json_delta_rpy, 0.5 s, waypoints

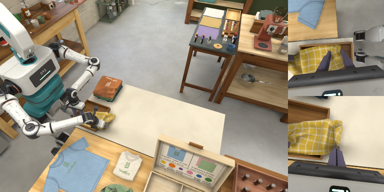R 573 -52 843, 6 37 -93, 100 -1 6, 2. L 367 -58 845, 5 -12 -99, -100 -6 -5, 42. Base. Camera 1103 -588 2018, -24 60 -76, 93 37 0

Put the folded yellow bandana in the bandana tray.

{"right": {"position": {"x": 0.6, "y": 0.0, "z": -0.6}, "rotation": {"roll": 0.9, "pitch": 2.9, "yaw": 0.1}}, "left": {"position": {"x": 18.1, "y": 6.4, "z": -0.1}, "rotation": {"roll": 0.7, "pitch": 2.5, "yaw": 0.0}}}
